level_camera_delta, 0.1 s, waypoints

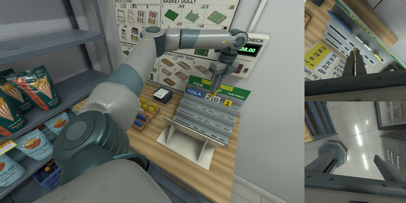R 550 289 -197, 0 100 0, 54 0 -84, 128. L 342 386 539, 0 100 0, 95 0 30, 5. Base. Head 57 41. Camera 639, 0 65 76, 100 0 0

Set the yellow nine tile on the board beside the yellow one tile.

R499500500500500500500 L543490486501475500495 B500500500 E499500
